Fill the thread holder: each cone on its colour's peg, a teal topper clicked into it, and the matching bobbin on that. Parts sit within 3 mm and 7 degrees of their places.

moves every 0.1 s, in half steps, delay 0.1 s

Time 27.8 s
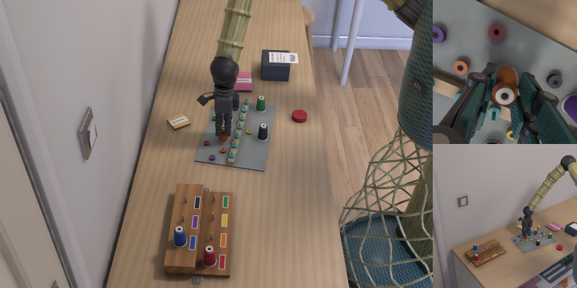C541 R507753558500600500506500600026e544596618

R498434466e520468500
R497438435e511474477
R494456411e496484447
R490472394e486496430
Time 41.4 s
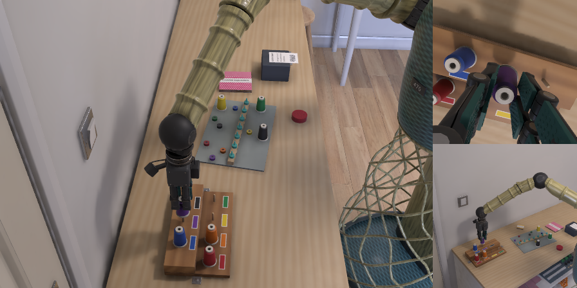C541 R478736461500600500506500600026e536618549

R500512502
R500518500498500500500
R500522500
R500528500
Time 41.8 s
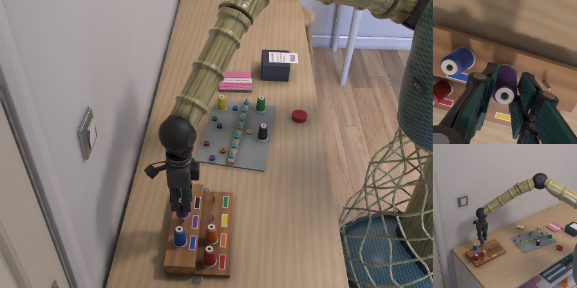C541 R478739461500600499506501600026e536619549

R500532500
R502528500
R502520500
R500508500
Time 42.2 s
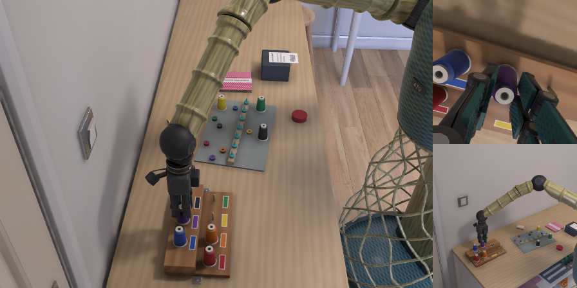C541 R478746461500600499506501600026e535623547

R500502500
hold
hold
R500502500500500500514
hold
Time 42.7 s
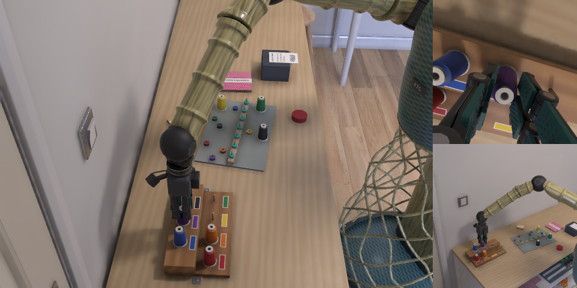C541 R478746461500600499506501600026e535624547

hold
hold
hold
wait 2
R502474500e501486508
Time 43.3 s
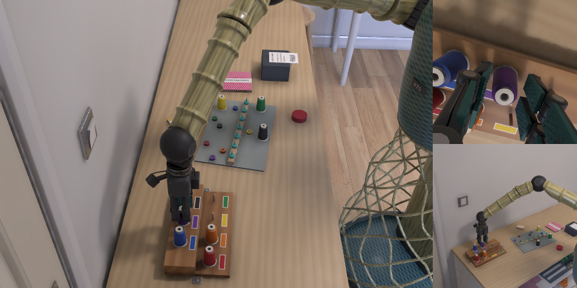C541 R478746461500600499506501600040e535624547

R503450508e504468519
R507446541e503450543
R515462578e500444568
R519480601e501444583
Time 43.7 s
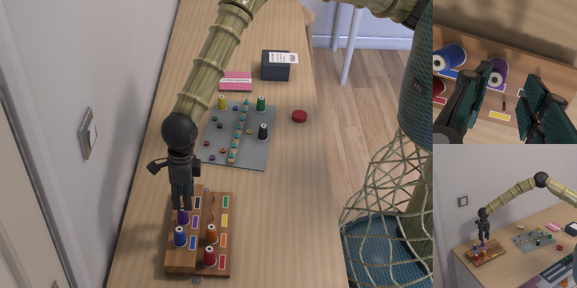C541 R480738467500600499506501600040e536617552

R520492607502500500504e503452585
R522500607
R522502607
R522502609e507468585
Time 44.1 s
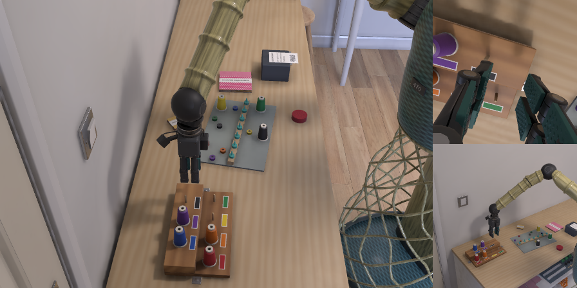C541 R485736493499600499506501600040e537604574

R522502609e509472585
R522504609e511476584
R522504607
R520502607
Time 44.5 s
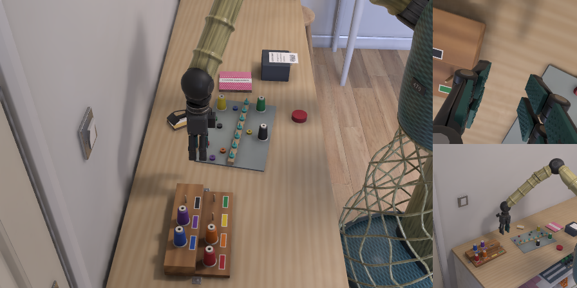C541 R489737514499600499506501600044e538600588

R520502607e517482580
R522502607e519486585
R522504607e523486581
R520504607e525488579
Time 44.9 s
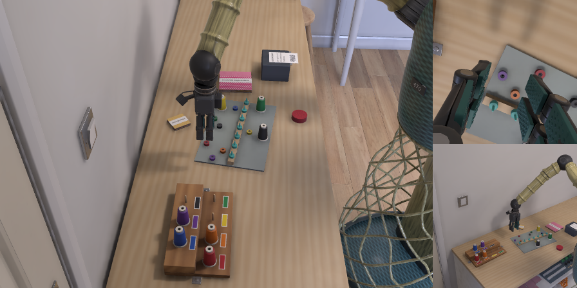C541 R494738540500600499506501600044e544594611

R520502605e527490580
R520502607e531492580
R522502607e533494580
R522502607e535496580
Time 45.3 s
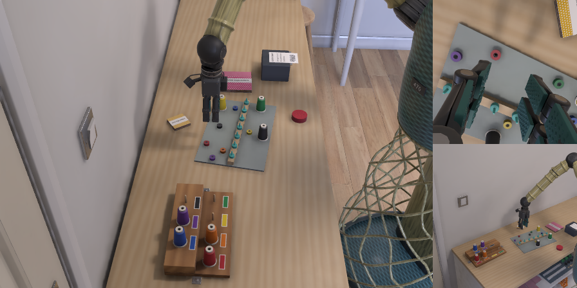C541 R498738564500600499506501600044e551592629

R522504607e538498579
R520506607e540504579
R520508605e542506577
R519514601e538510571
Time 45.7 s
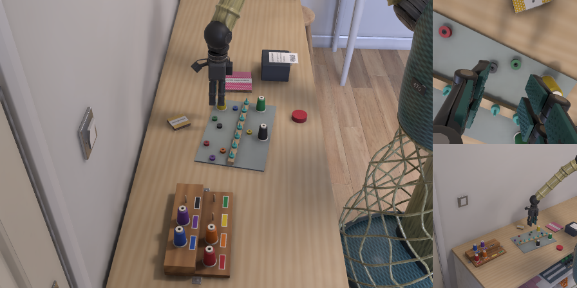C541 R503739587500600499506501600044e560593647

R518522593e532516560
R515532568e516518538
R509536541e500518516
R504524517e494512501
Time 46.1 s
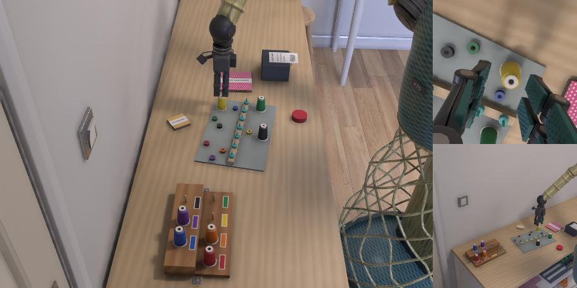C541 R506746602500600499506501600044e564597657

Re496504498
R500498500502500500500
hold
R500500498
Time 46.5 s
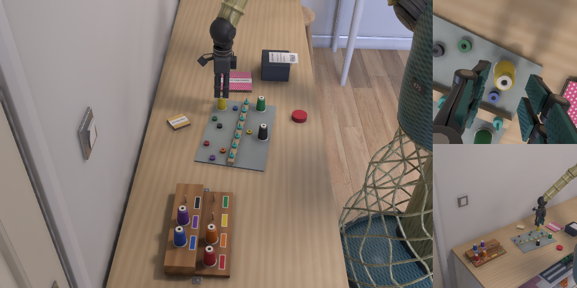C541 R506747603500600500506500600044e564597656

R500512498
R500524498502500500500
R500530500
R500528498e485518494
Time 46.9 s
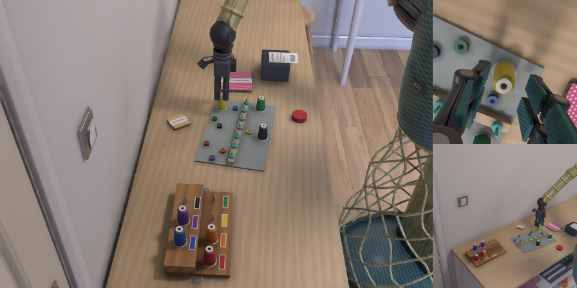C541 R506751603500600501506499600044e561599654

R502522500e490516501
R502514500
hold
hold
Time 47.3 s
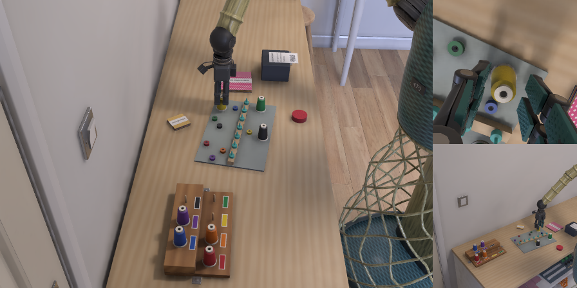C541 R506755603500600501506499600044e559601653

R500498500500500500478
R500500500
hold
hold
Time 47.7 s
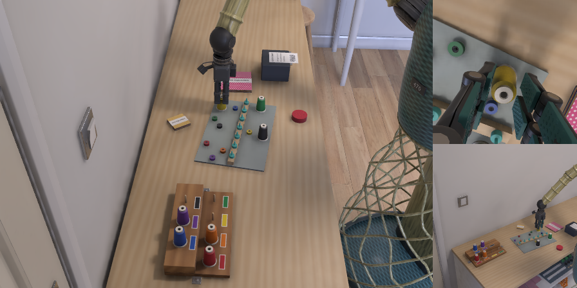C541 R506755603500600501506499600026e559601653

hold
hold
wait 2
R500472498
R501446492
